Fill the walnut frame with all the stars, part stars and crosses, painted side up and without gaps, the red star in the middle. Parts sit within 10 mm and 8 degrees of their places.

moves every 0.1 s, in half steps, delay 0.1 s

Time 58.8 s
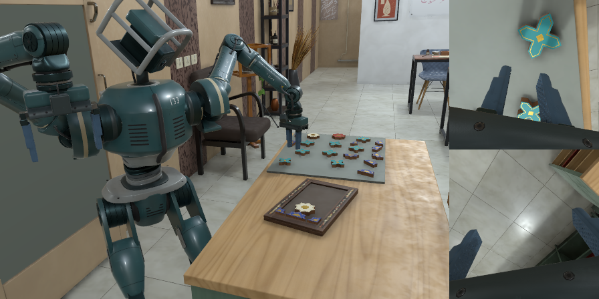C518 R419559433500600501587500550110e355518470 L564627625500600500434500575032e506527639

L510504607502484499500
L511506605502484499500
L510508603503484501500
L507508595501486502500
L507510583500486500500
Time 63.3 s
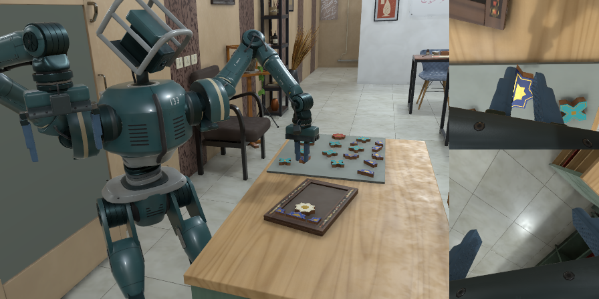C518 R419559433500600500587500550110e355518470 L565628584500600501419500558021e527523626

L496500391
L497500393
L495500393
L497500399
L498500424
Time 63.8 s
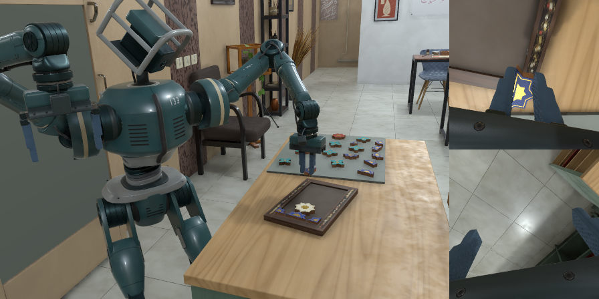C518 R419559433500600500587500550110e355518470 L564628554500600501418499558021e545534615

L499500456e528550490
L500500470
L500500470
L498502471e519554493
L498502471
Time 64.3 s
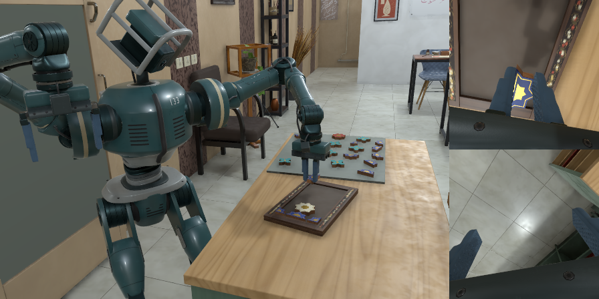C518 R419559433500600500587500550110e355518470 L563628540500600501418500558021e554548611

L500500470e517550487
L502500470
L498502454
L494504438498502501500
L494506432
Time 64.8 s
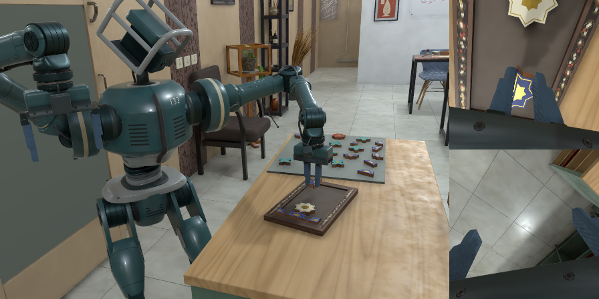C518 R419559433500600500587500550110e355518470 L564628532500600501418500557021e558551602

L495506421e501444399
L495508410e497454388
L494510413
L494514430
L497516450
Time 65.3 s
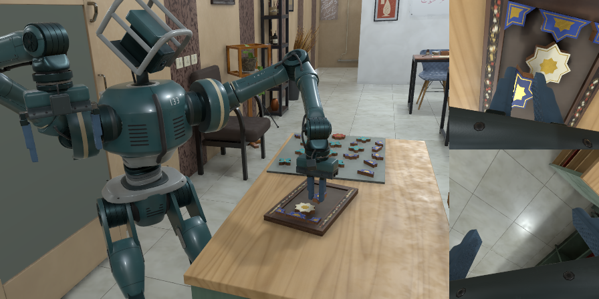C518 R419559433500600501587500550110e355518470 L562631510500600501418500558021e559538574

L499516468
L501510485
hold
hold
hold
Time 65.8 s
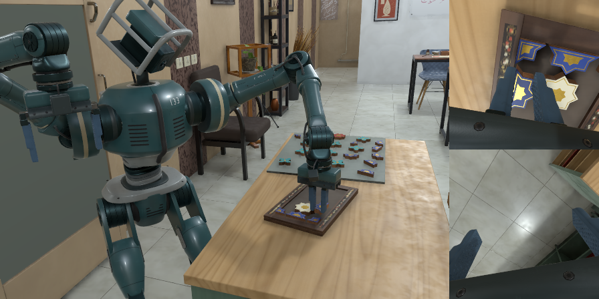C518 R419559433500600501587500550110e355518470 L562634502500600500418500558021e558539565

hold
hold
L503500501
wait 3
L504500505
L507500508500498500500
L507504506
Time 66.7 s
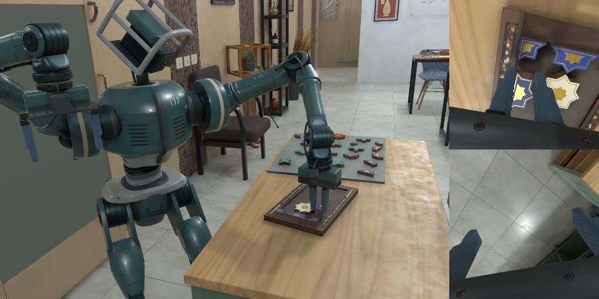C518 R419559433500600501587500550110e355518470 L563634503500600500418500558021e558539566

L503508501
L500512500
L500514500
L500514500
L500512500
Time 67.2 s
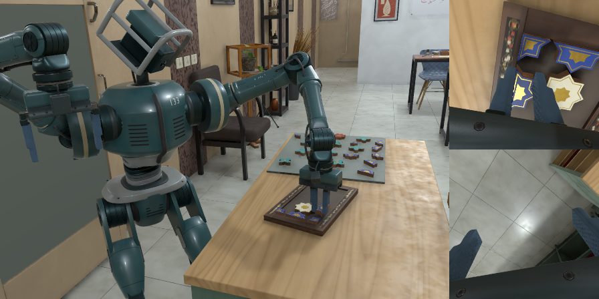C518 R419559433500600501587500550110e355518470 L563636503500600500418500557021e559540566

L500510500
L501508497
L501506497
L502504499500500500510
L502502499498500501505
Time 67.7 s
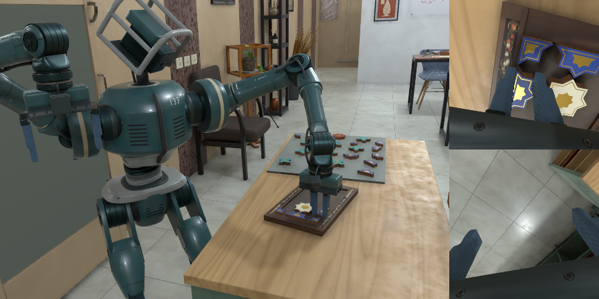C518 R419559433500600501587500550110e355518470 L563639503500600500418500557021e559541564

hold
hold
L500498500
L500488500
L501478504500498500500
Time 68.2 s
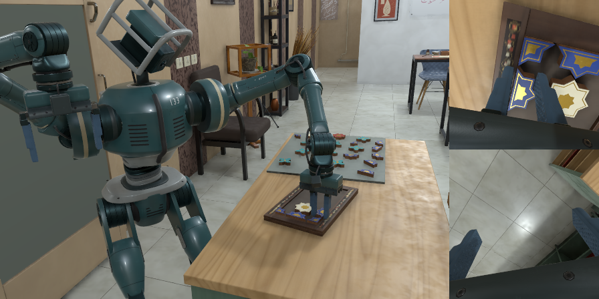C518 R419559433500600501587500550110e355518470 L564639503500600500418500557026e559541565

L513470519500490500500
L526470537502480499506
L540472558500470500500
L552478572500466500500
L557484579500466500500
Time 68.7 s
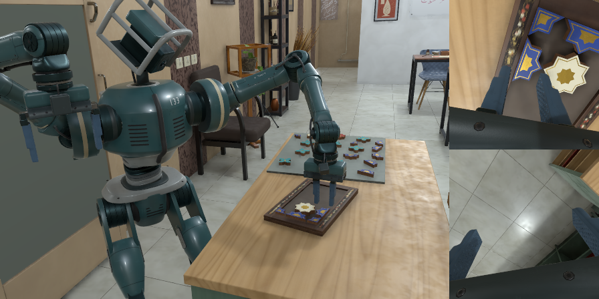C518 R419559433500600501587500550110e355518470 L569632511500600500410500544032e559539575

L559486579502464499500e500526581
L559488581502464499500e496534582
L560490582500464500500e492538577
L561492584500464500500
L558494583502464499500
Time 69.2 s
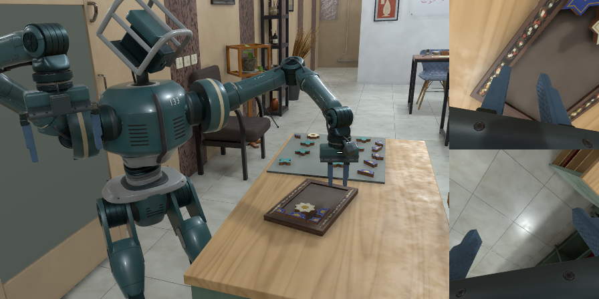C518 R419559433500600501587500550110e355518470 L585628533500600499401500512032e558547599

L558496583502464499500e484510544
L558496583502464499500e482478528
L558494583502464499500
L558498583502464499500
L558502583502464499500
